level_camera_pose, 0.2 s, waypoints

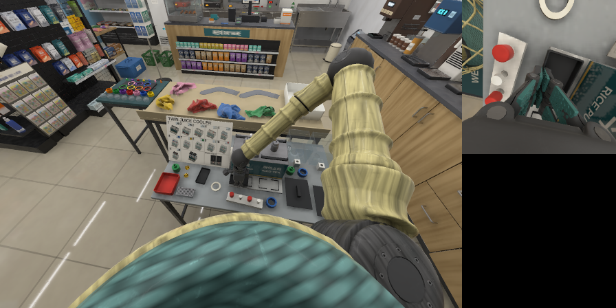R 43 783 431, 0 100 -1, 16 1 99, 2. Base. Head -21 50. Camera 850, 0 77 64, 100 0 0
R511696358500600499516501599002 B500500500 E500500

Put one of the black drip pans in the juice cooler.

R511696358499600499516501599000
